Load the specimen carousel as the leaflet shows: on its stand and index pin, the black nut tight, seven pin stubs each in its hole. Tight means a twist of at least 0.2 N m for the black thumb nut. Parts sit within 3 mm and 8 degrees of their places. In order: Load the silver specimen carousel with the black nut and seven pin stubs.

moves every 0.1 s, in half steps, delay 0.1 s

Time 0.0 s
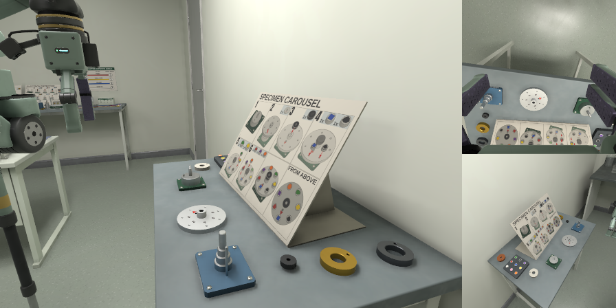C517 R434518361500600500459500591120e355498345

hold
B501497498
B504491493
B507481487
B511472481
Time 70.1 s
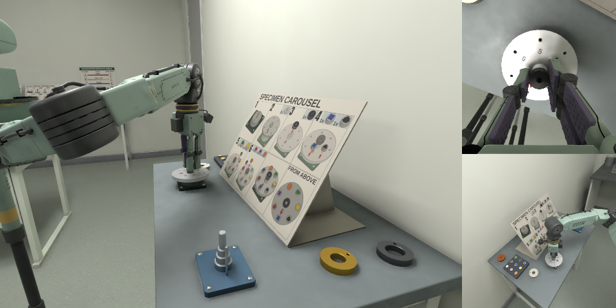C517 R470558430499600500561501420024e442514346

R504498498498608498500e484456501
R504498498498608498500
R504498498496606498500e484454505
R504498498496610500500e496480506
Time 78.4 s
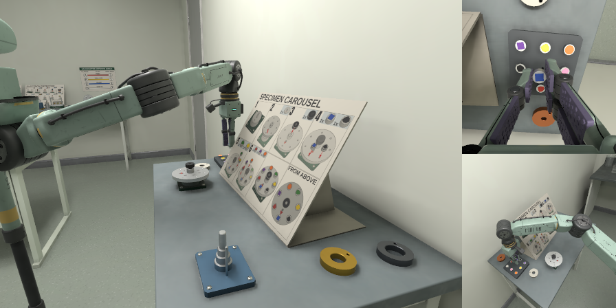C517 R499552477500600501464500593016e457506400

R432484416498494502500e481482397
R428496411498494504500e477488393
R428502411498494504500e471494398
R428502409500496504500e465498396
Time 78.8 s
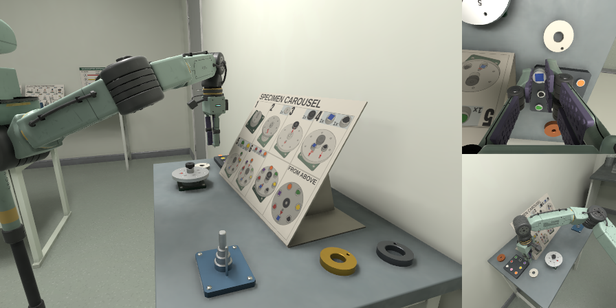C517 R485549460501600501460500592016e453502379

R430502407500494502500e461502400
R430502407498494502500e455502403
R432504408498494502500e452506409
R434512414e450514413
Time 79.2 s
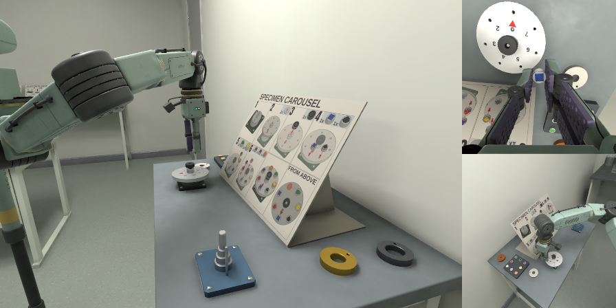C517 R471549442501600501456500590016e445501358

R441524422500496502500e450520419
R456534443
R478540469
R491534489
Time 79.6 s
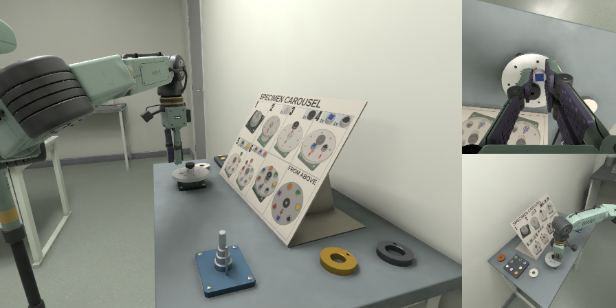C517 R461553429501600501454500589016e435505342

hold
hold
R500500500
hold
R500502500
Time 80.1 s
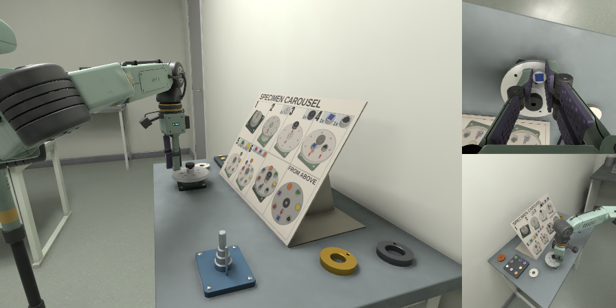C517 R460557427500600500454500589016e435507341

R500504500
R500508500500500502500
R500508500
R500508500
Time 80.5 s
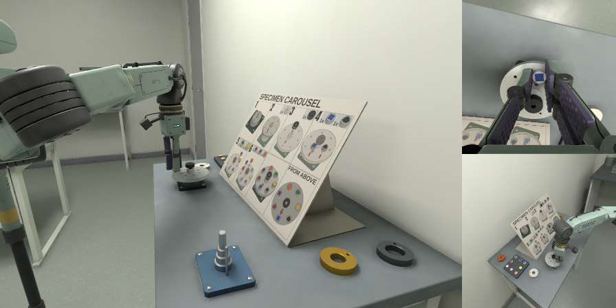C517 R460558427500600501454499589016e435508340

R498508500
R500510500
R500510500
R500512500
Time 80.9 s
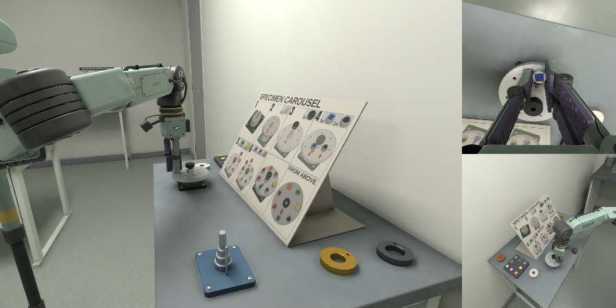C517 R460560427499600501454499589016e436508340

R498508500
hold
hold
R500500500
hold
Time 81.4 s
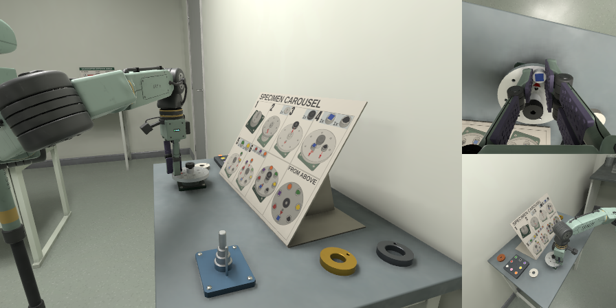C517 R460561427499600501454499589016e436509340

hold
hold
R500500500500500500511
hold
hold
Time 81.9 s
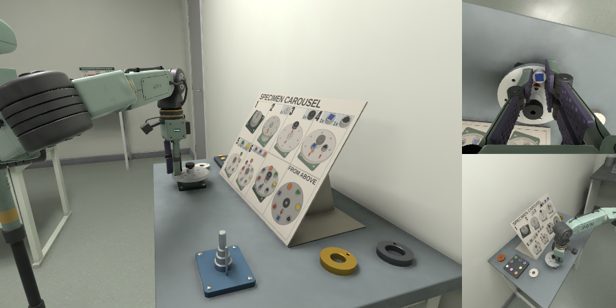C517 R460561427499600501454499589017e436509340

hold
R500496500
R500482500
R501464508
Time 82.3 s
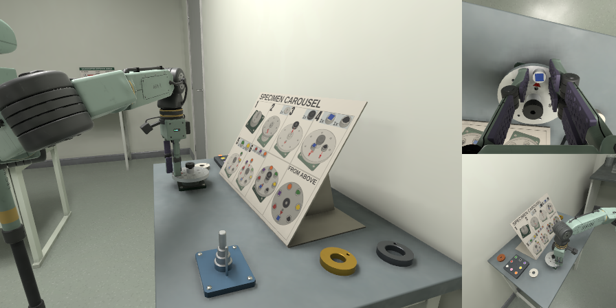C517 R460561427499600501454499589027e436509340

R504452526
R510454551
R517472579e541468573
R530488594
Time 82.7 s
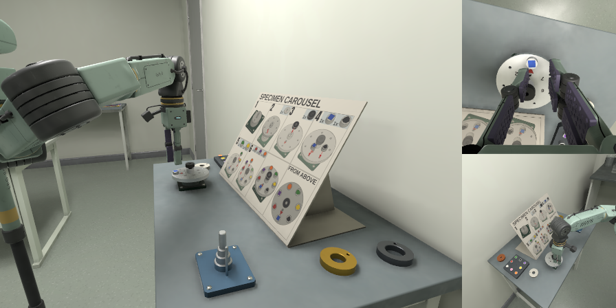C517 R461552432499600501454499589027e438505345

R548498591
R568500582
R583500573e538502584
R589502564e531504580
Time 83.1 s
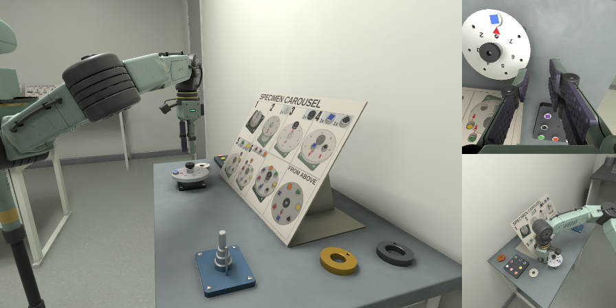C517 R470551450499600500454499589027e448502364

R594502558e527506578
R598506554
R596512552
R591524548
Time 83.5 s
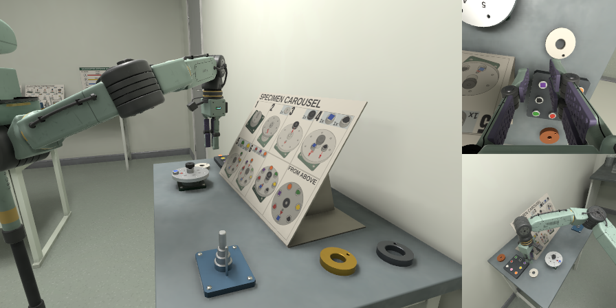C517 R488551463498600500454499589027e454504381

R579540541e517526569
R560552530e511526549
R533550516
R512540505
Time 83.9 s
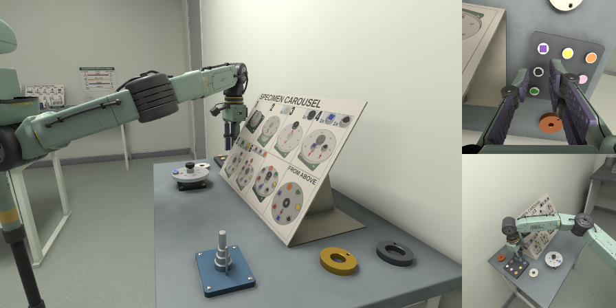C517 R503556471498600500454499589027e458509395

R504520498
hold
hold
hold
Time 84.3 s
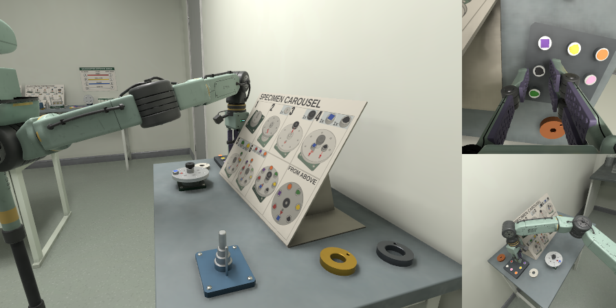C517 R506563472499600500454499589027e459512396

R500510500
R500520500
R502526500
R502522500
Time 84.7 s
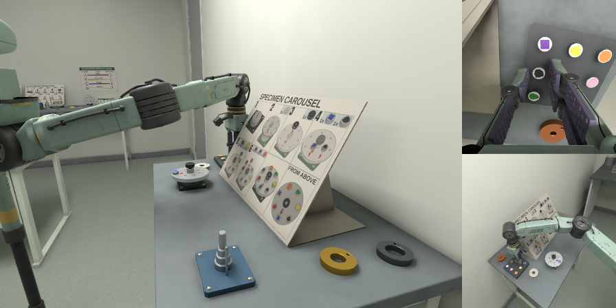C517 R506565472499600501454499589027e459513395

R500514500
hold
hold
R500500500500500500483
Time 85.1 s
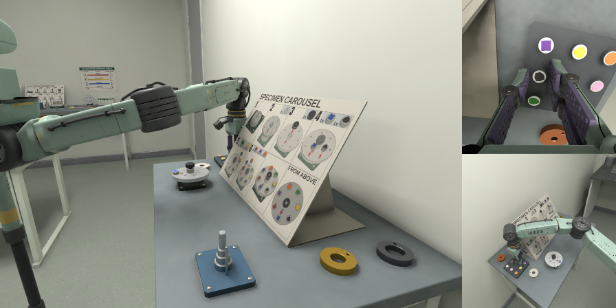C517 R506568472499600500454499589027e459515395

hold
hold
hold
hold
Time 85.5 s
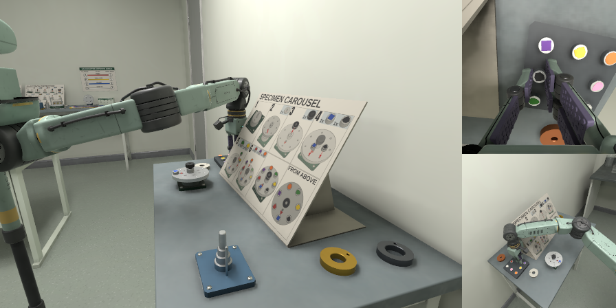C517 R506568472499600500454499589017e459515395

hold
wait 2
R500498500
R500482500
R500462498
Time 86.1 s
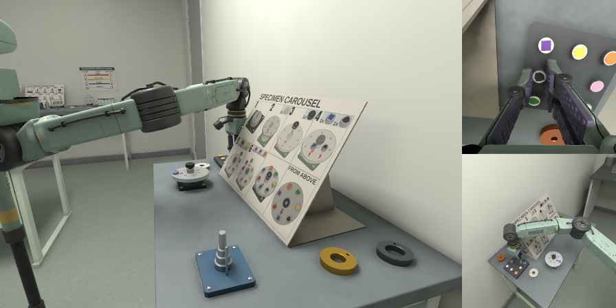C517 R506568472499600500454499589016e459515395

R498434498e490462507
R498410494
R491398489500498498500
R485406479500496500500
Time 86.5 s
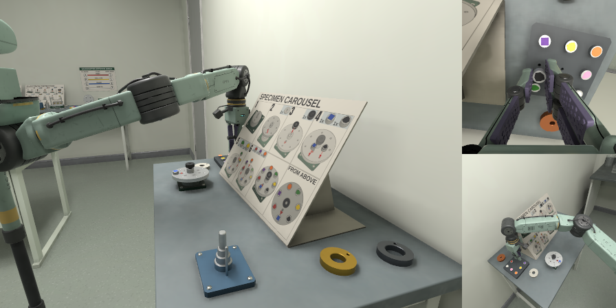C517 R506555472499600501454499589016e458508396

R474438466498492500500e486464469
R465470452498492500500
R451490433500490500500
R440496420500488502500
